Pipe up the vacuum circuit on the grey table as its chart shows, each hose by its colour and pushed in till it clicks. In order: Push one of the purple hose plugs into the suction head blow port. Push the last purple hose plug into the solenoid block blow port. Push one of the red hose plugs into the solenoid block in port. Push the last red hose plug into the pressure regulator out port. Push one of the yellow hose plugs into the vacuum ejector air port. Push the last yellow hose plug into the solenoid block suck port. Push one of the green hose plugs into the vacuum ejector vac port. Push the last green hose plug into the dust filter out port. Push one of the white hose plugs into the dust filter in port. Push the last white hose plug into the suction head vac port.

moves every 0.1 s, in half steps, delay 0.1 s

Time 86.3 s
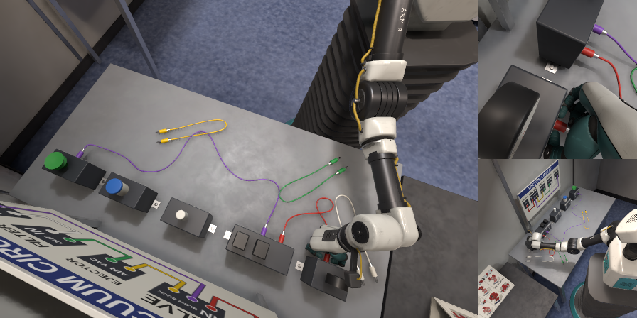C569 R562667244532583455420550534013t518526607i518565608m507545566r490542558l478540553e583609336

R491446563505504511500i500499500r500497504l501498503
R462460574510508522500m500500503r500499503l501499503
R428480584514510529500l501500502
R405494585517512534500r500500502
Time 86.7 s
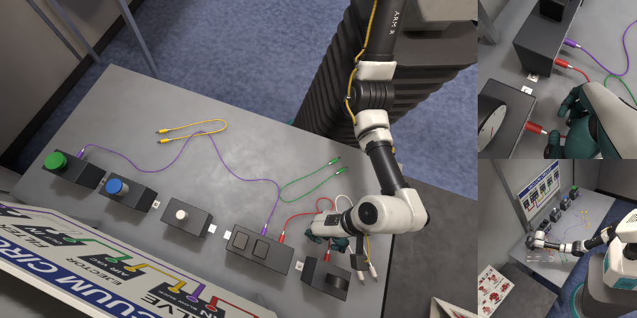C569 R558659254525586456418543537011t518528607i517565608m507543573r490539563l479538557e583617345

R399496586517512534500r500500502l500501501
R400496585516512532500m499500501r500501502
R401496587514512529500r500501501l500500501
R401496587513512525500
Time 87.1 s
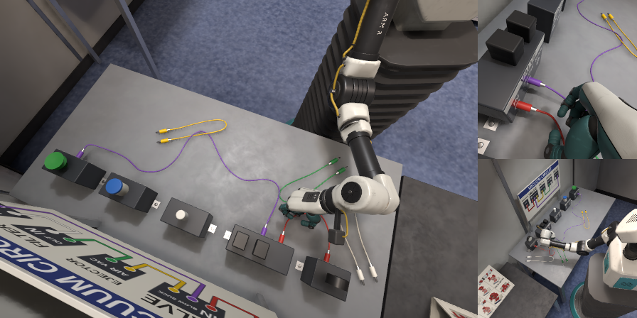C569 R538658271502594465414520547011t518529607i517565608m506543574r490540566l479539559e576623353

R398496589511512521500
R397496587510512515500
R398496589508514512500
R400496588506514510500
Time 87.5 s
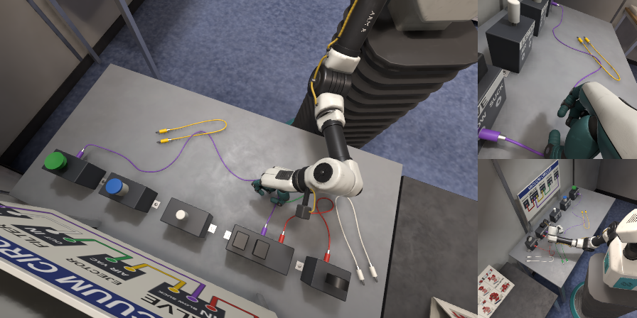C569 R517658287486595472416504555011t518529607i517565608m506543574r490540566l479539560e563626364

R400496588508512512500
R399496586508512512500
R399496586508512512500
R399496586506512510500
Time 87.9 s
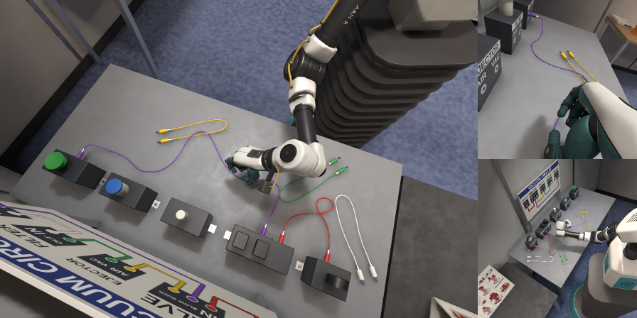C569 R496658304477595478421495562011t518529607i517565608m506543574r490540566l479539560e546624377

R400496588506512510500
R398496589505512508500
R397498587503512505500
R395500589500512500500
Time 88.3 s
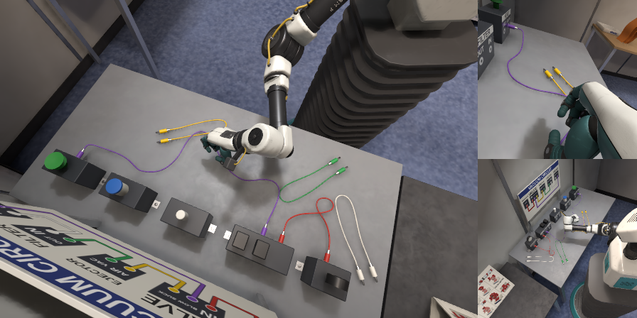C569 R476658321469594484427488567011t518528607i517565608m506543574r490540566l479539560e530615390

R397504587496512498500
R398508589492512495500
R400514588490512492500
R407516581490512492500
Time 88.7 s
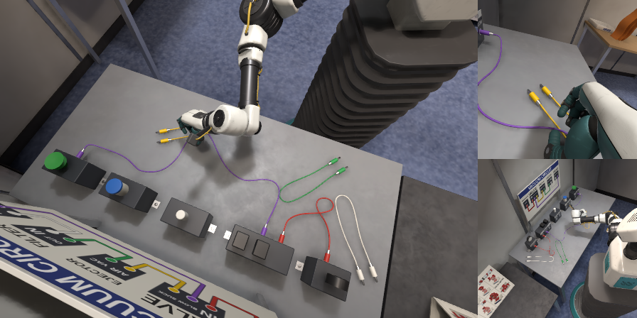C569 R455660338469594484432490573011t518528607i517565608m506543574r490540566l479539560e514597401

R416514573490512492500
R436510555491508494500
R457504540495506496500
R479500523
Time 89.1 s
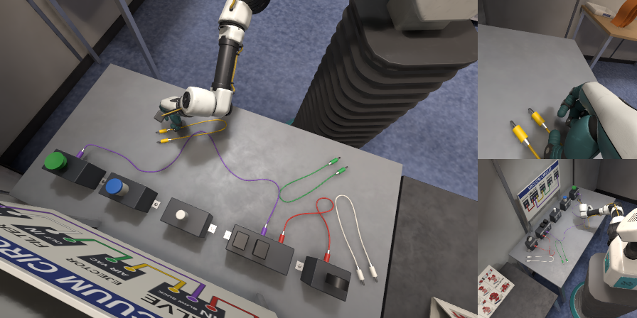C569 R438664351473594480438499578011t518529607i517565608m506543574r490540566l479539560e507584404

hold
R503496501
hold
hold
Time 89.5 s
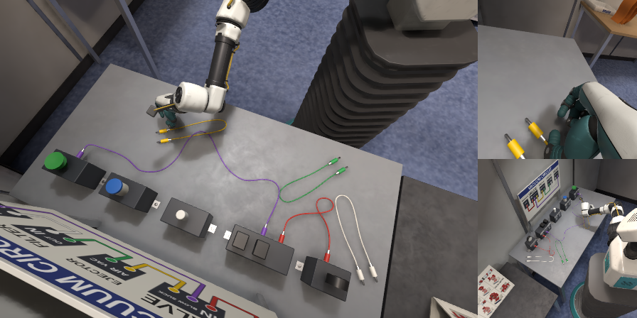C569 R434665354473594479439500579011t518529607i517565608m506543574r490540566l479539560e507584404

R503494501498500501500
hold
hold
hold
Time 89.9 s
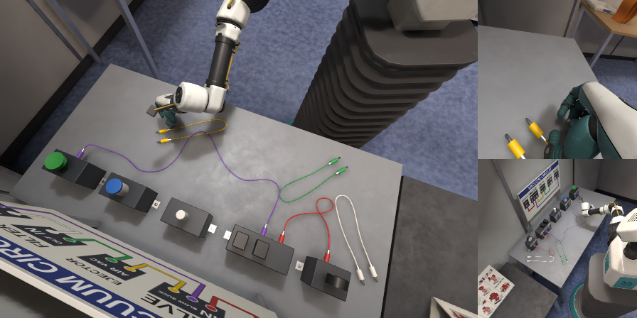C569 R434665354473594479439500579011t518529607i517565608m506543574r490540566l479539560e507584404

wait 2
R504492500
hold
R506494501
R506496501
hold
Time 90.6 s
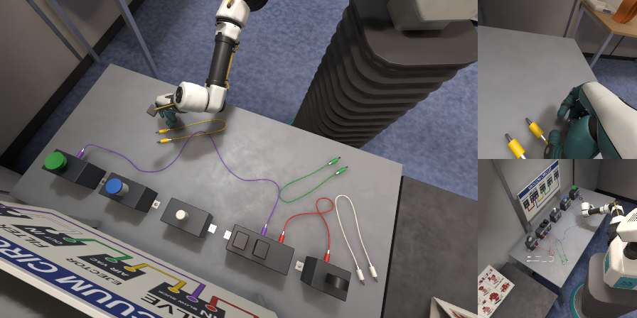C569 R435664354473594479439500579011t518529607i517565608m506543574r490540566l479539560e506583404

hold
R492508491500498500500t500497500i500503500
R482522483500494500500
R482538479502494499500
R485542481503494501500
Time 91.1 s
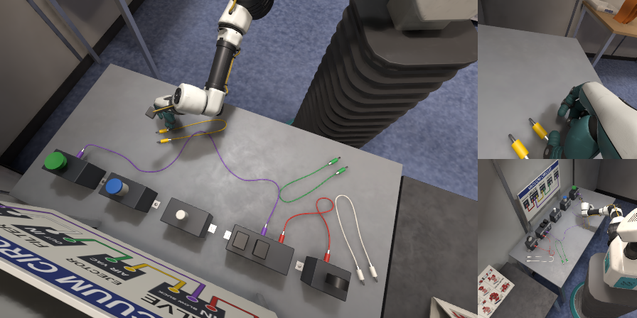C569 R433667352474594478438501578014t517527607i517567608m506543574r490540566l479539560e510590402

R494538487
R501530494
R504520500
R506512501
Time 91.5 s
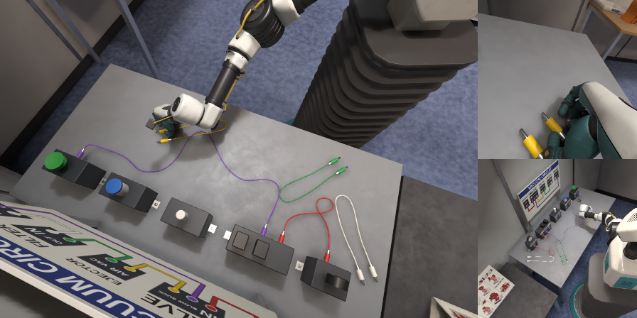C569 R430674350474594479436500576015t518526607i517568608m506543574r490540566l479539560e517602393

R503504501
hold
Rt499499500
Ri499501500
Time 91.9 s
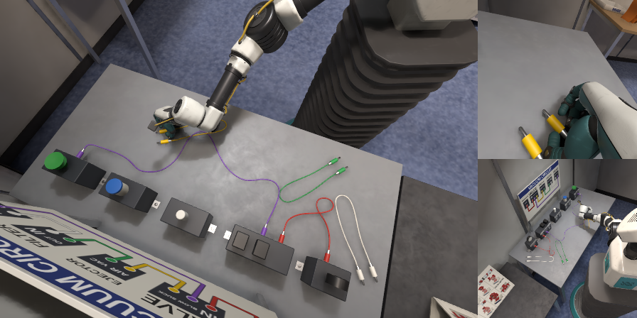C569 R430676349474594478436500576015t517526606i517568608m506543574r490540566l479539560e518604390

hold
hold
Rt500504500i500495500
hold
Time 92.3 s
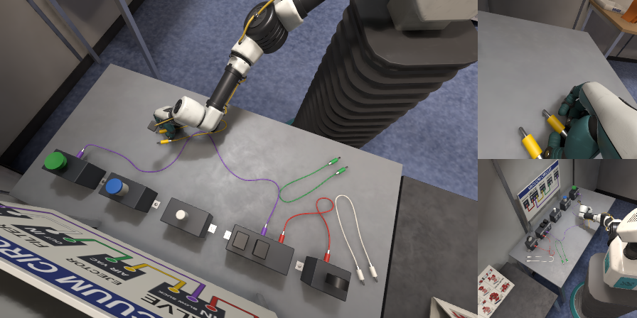C569 R430676349474594478436500576015t517525606i517568607m506543574r490540566l479539560e518604390

hold
Rt500503500i500495500
Rt500502501
Rt500498501i501495500
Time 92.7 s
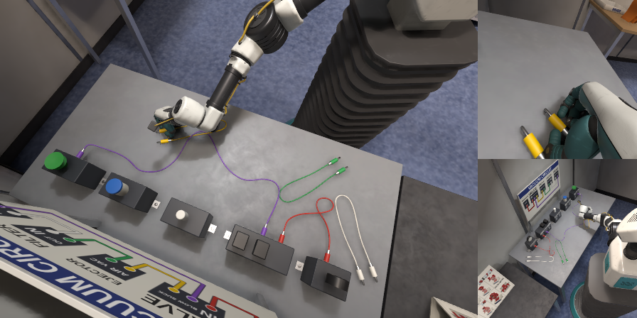C569 R430676349474594479436500576008t517530606i518563608m506543574r490540566l479539560e518604390

R506498501t500496500i501495500
Ri501495500
Ri500495500
Ri500495500
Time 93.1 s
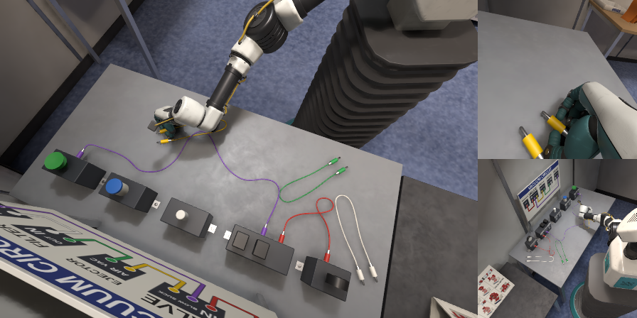C569 R430676350474594479436500577008t518527605i519557608m506543574r490540566l479539560e518604390

Ri500495500
Rt500501500i500499499
Rt500507499i501495497m500500498r500500498l500500498
Rt501512496i502491494m501500497r500500497l501500497
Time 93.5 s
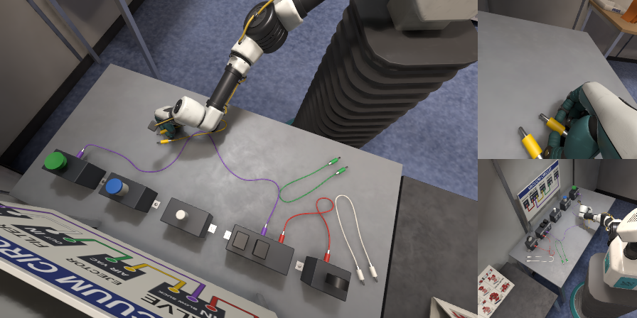C569 R430676349474594479436500576007t518527606i519555607m506543574r490540566l479539560e518604390

R504492502t501512496i502490494
R504480502t501512495i503487493m500500497r500500497l501501497
R503462501i502486492m500500497r500500497
R506440494498498501500t500505497i501488494m500500497l500500498
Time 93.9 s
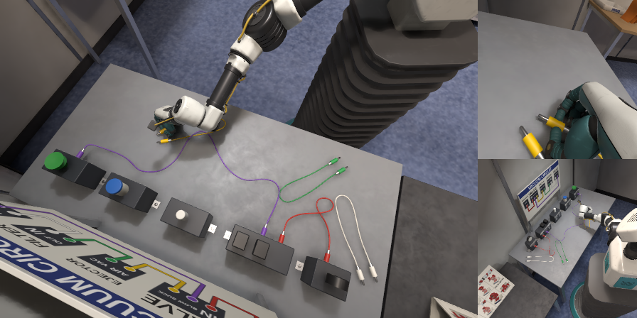C569 R430675350474594479436500577001t518533606i519555608m506543570r490540562l479540556e518603392

R520426475497494499500t500503498i502490495m500500497r500500497l500500498
R542420447494486499500t500502498m500500497l500500498
R562428420492480498500t501503497i499489493m500500497r500501497l500501498
R577446401492476498500t501505496i501488492m500500497l500501498
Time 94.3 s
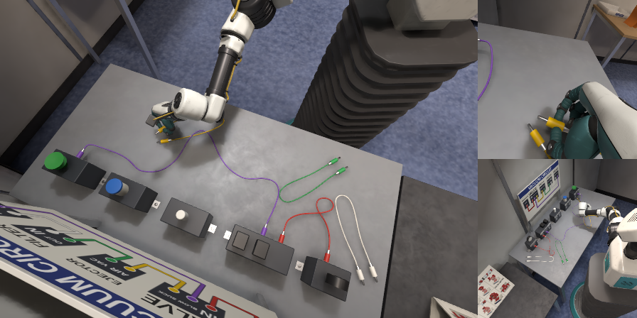C569 R435662343475593475431501573002t517533607i519556609m507543566r490540559l479540553e510592399

R581468393491476497500t502507495i502487491r500501498
R582484388490474495500t501505496i501488492m500501498r500501498l500501499
R581492386488474496500t501503497i500489493l500501499
R581496386488474496500t501502498i500490494m500501499r500501499
